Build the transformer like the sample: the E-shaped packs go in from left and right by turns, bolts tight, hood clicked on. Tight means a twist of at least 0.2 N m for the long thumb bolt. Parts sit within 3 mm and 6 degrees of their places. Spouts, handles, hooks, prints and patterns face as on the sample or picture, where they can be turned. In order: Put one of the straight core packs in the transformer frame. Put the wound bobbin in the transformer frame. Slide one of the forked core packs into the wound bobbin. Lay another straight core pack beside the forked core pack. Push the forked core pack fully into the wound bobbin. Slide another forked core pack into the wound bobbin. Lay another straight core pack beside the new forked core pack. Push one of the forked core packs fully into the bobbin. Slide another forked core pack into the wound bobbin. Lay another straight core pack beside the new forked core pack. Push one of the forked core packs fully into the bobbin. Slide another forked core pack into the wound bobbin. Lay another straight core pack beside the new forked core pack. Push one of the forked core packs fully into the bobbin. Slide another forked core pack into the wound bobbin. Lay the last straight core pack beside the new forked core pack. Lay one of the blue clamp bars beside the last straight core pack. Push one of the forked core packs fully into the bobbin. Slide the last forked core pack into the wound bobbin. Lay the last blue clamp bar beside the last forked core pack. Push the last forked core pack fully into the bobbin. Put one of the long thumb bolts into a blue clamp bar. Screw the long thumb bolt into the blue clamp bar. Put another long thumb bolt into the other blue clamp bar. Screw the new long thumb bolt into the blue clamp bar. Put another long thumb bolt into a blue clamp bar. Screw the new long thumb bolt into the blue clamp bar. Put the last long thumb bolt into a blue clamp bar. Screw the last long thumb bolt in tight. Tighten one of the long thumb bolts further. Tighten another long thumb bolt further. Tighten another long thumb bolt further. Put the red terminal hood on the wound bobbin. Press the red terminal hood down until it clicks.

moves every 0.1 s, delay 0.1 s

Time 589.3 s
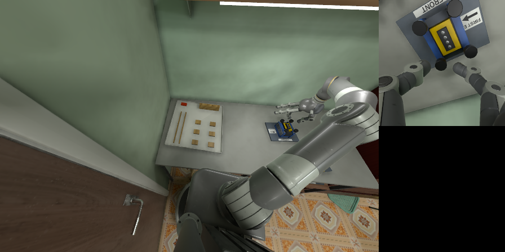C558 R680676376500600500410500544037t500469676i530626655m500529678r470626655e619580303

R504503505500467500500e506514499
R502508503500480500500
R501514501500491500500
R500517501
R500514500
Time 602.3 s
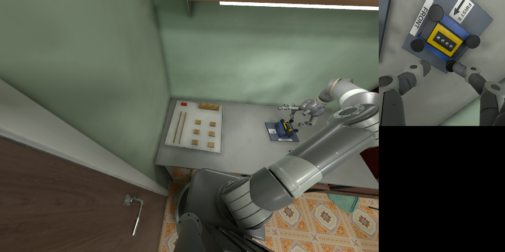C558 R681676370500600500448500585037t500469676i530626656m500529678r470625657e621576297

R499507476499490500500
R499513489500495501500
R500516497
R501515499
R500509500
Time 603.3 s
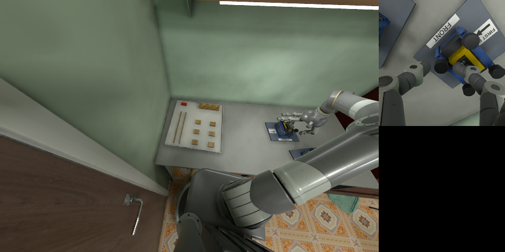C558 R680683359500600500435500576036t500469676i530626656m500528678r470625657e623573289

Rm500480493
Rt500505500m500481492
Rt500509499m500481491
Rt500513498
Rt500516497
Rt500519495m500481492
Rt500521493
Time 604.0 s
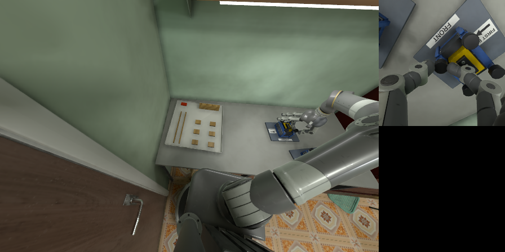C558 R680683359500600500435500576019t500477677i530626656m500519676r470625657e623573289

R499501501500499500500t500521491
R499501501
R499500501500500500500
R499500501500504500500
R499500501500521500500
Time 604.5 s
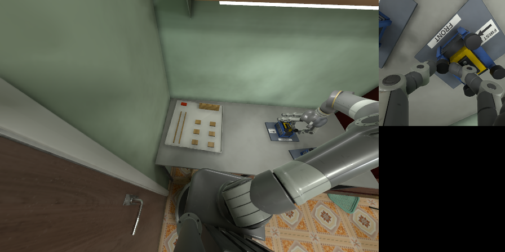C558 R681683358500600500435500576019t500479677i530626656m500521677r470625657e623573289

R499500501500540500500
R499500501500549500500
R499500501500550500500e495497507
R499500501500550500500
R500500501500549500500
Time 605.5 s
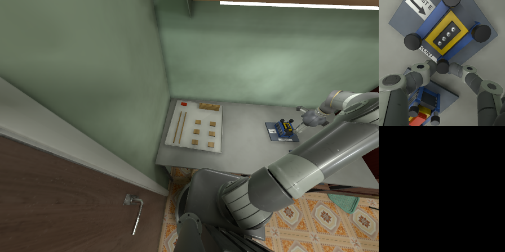C558 R680683358500600500583500556019t500480677i530626656m500522677r470625657e616569298

R501500499500509500500
hold
hold
R501500499500507500500t500514494i500496504m500483494r500498501
R501500499500514500500t500526488i500493506m500464483r500495504
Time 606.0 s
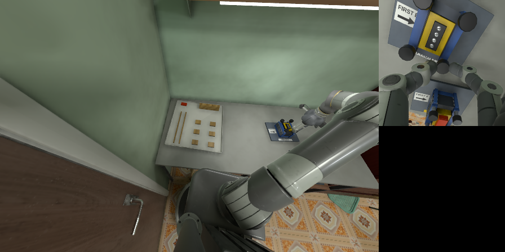C558 R680683359500600500594500534018t500480676i530626656m500522677r470625657e616569298

R500500499500516500500t500537480i500493506m500450470r500492507
R500500500500518500500i500493506r500493506
R500500500500524500500i500492506r500494504
R501500500500530500500i500492506r500495504
R501500499500533500500i500492506r500495503
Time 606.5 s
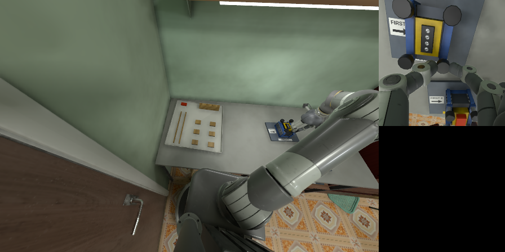C558 R680683359500600500600500500017t500481676i530617664m500521677r470613667e614569300

R501500499500533500500i500492505r500494504
R500500499500533500500
R500500499499534499500i500496502r500495503
R500500499499534500500i500495503
R500500499500533500500i500494503e497500505
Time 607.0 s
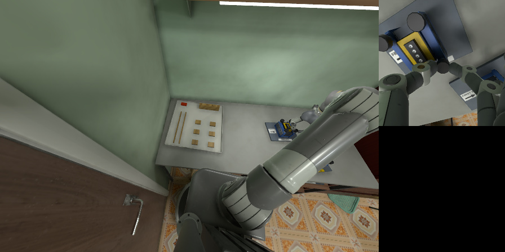C558 R680683359500600500581500441017t500481676i530605671m500521677r470605672e611568305

R500500499500531500500r500498501
R500500498500528500500
R500500499500520500500i500496502r500498501
R500500499500511500500
hold
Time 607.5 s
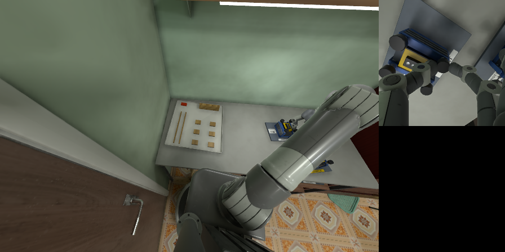C558 R680683359500600500542500409017t500481676i530599675m500521677r470602673e609569308

R501500499t500536480i500498501r500498501
hold
hold
Rt500492499i500516491m500499498r500516490
Rt500482498i500520488m500511499r500520487
R501500499500501499500t500484497i500520487m500510498
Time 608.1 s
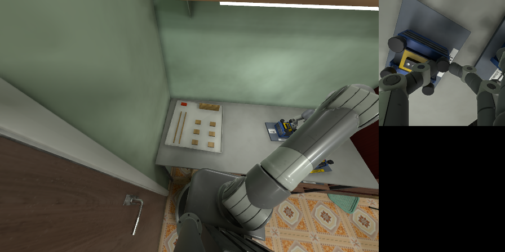C558 R680683359500600500539500408018t500480676i530599675m500521677r470603673e609569308

Rt500482497i500517487m500512499r500511491
R499500501t500495500i500513489m500504501r500508493
Rt500502502i500508493m500499503r500507493
Rt500506503
Rt500506502
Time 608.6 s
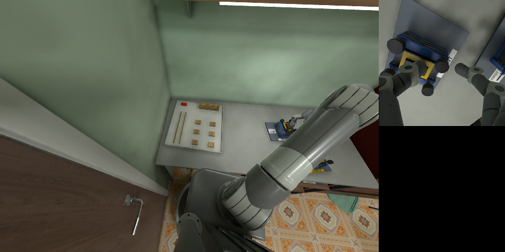C558 R680683359501600500538500407046t500463674i530625657m500532677r470623658e608568308

Rt500509501m500498500r500505495
Rt500511501
Rt500511500
Rt500502500
R500498500t500496499
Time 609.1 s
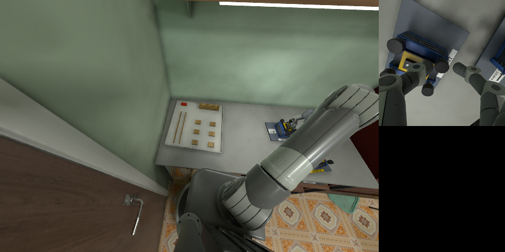C558 R680683358501600500538500407031t500475677i530626656m500529678r470623659e608568308

R500491500t500490499
R500484500500499500500t500494499
R499484500500496500500t500497500
R499487502500490500500
R497493504500478501500
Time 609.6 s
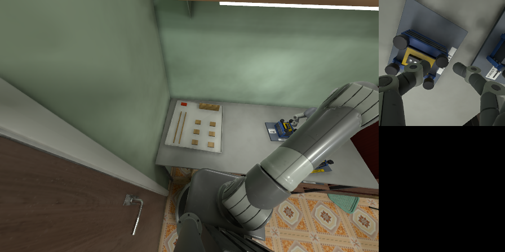C558 R680678359501600500540500408037t500469676i530626656m500529678r470623658e607566307

R496498506500465501500
R495500507499455500500
R494500508500450500500
R493500509500447500500e509502490
R494500508500446500500e508502491
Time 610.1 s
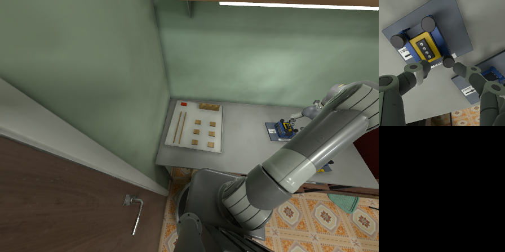C558 R678676362500600500590500457037t500469676i530626656m500529678r470623658e609566304

R494500508500446500500e506502494
R493500509500447501500e506503494
R493500508500447501500e507504495
R495500508500447500500e506504495
R494500508500447500500e506504496
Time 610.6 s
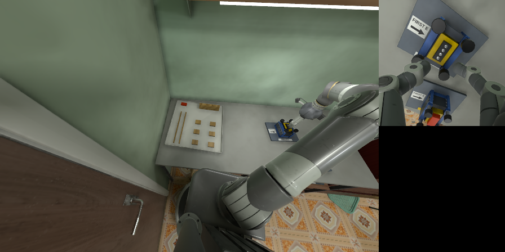C558 R674676367500600500583500556037t500469676i530626656m500529678r470623658e613567300

R493500508500448500500e506504496
R494500508500449500500
R494500508500450500500
R494500509500449500500
R494500508500449500500
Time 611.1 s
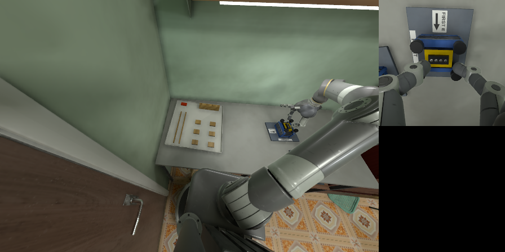C558 R671676371501600500496500600037t500469676i530626656m500529678r470623658e616569298

R494500507499450500500
R494500508499449500500
R494500509500449501500e507508498
R494500508500449501500e507508497
R495500507500453500500e504506499
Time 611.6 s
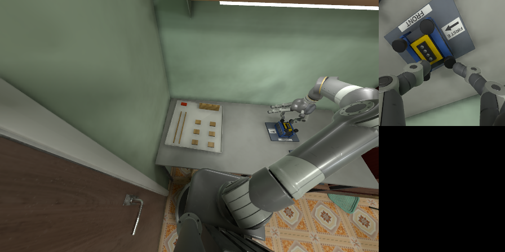C558 R668676376500600500414500551037t500469676i530626656m500529678r470623658e619572297

R495500507500459500500
R496503506500470500500
R498510502500483500500
R499515501500492500500
R500516500
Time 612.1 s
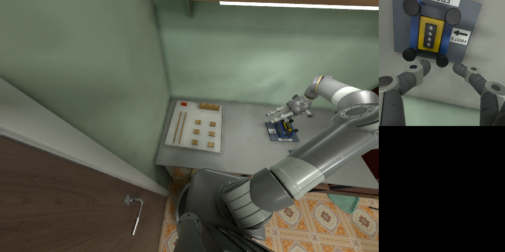C558 R666678379500600500401500486037t500469676i530626656m500529678r470623658e620576298

R500513500
hold
hold
hold
hold
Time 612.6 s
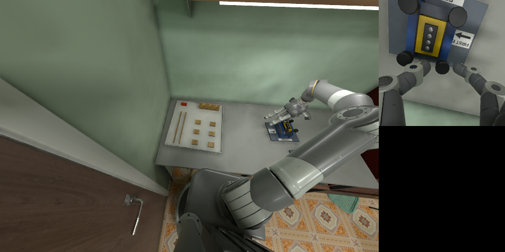C558 R666683379500600500401500484037t500469676i530626656m500529678r470623658e621578299

Rt500510500m500490500
Rm500480493
R499500500t500509500m500480493
Rm500481492
Rt500506500m500481492
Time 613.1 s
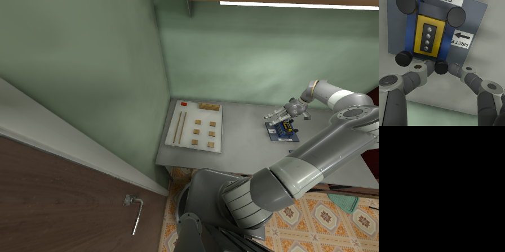C558 R665684379500600499401500484021t500476676i530626656m500520676r470623658e621578299

Rt500510499
Rt500513498
Rt500516496
Rt500517494
Rt500518491
hold
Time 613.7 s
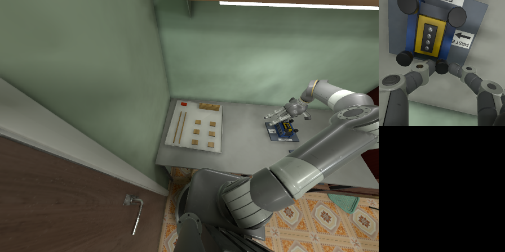C558 R665683379501600500401501484019t500478677i530626656m500520676r470623658e621578299

hold
hold
hold
R499499500500521500500
R499499500500543500500
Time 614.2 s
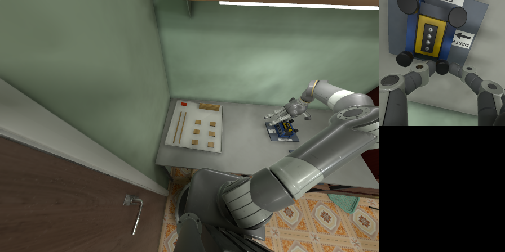C558 R665684379500600500401500488019t500479676i530626656m500521676r470623658e621578299

R499499500500550500500
R499499500500550500500e496496503
R499499500500550499500
R499499500500550499500t500501500
R499499500500550500500t500502500
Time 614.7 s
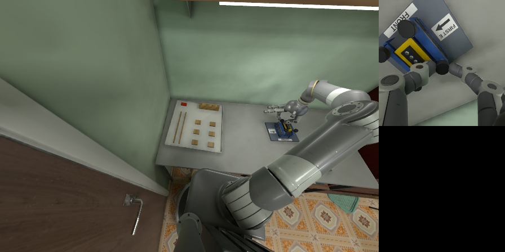C558 R665684379500600500434500575019t500479676i530626656m500521676r470623658e618576301

R500499500500550500500t500503500
R501499498500550500500t500508498
R500499498500546499500t500511497e495496503
R501499498500528499500t500515495
R502499498500509500500
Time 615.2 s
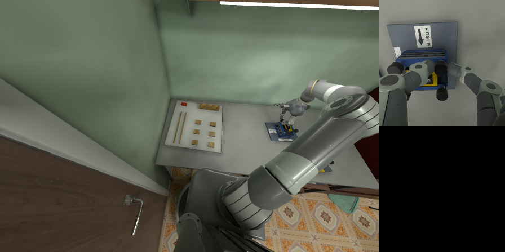C558 R665684379500600500517500598019t500476677i530626656m500518676r470623658e615573305

Rt500504498
Rt500505497
R502499498500501500500t500509497i500498502m500497500r500501499
R502499497500507500500t500523490i500493506m500478491r500498502
R502499497500513499500t500535483m500461479r500495505
R501499498500516499500t500537480i500493506m500453471r500492506
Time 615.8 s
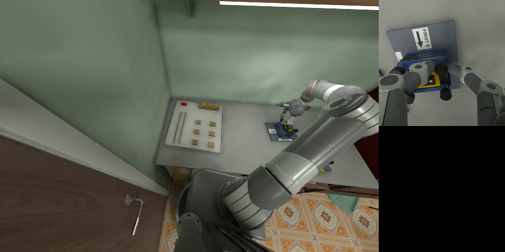C558 R665684379500600500526500597019t500478676i530624658m500520676r470622660e614574305

R502499499500517500500i500492506r500491507
R502499499500523500500t500535481i500492506r500492506
R502498499500530500500i500492506r500492505
R502499499499533500500i500492505r500493504
R502499498499533500500i500492505m500452471r500494504
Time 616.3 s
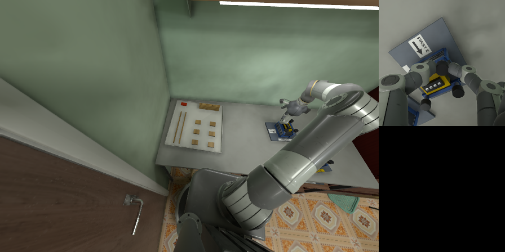C558 R665684379500600500563500578017t500480676i530612667m500520676r470610669e612572307

R501499498500533500500i500492505r500493504
R501499498500533500500i500492505r500493504
R501499498499533500500r500497502
R501499498499533500500i500497502m500452470r500497501
R501499498500532500500e496498502
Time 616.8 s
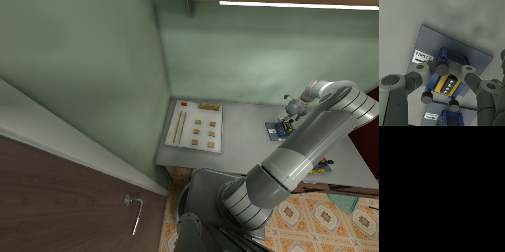C558 R665684379500600500597500526017t500480676i530601674m500520676r470601674e609572310

R500499497500528500500r500499500
R500499497500519500500i500501499r500497501
R500499498499510500500
R500498498499505500500
Rt500534482i500499500r500497501
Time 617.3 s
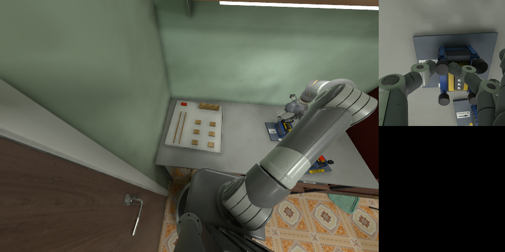C558 R665684379500600500599500486017t500480676i530600674m500520676r470597675e607571312

Ri500497501r500498501
hold
Rt500513494i500509495m500474488r500508496
Rt500480499i500520487m500510499r500520488
Rt500482498i500520487m500509498r500520488
Rt500482497i500519486m500509497r500520487
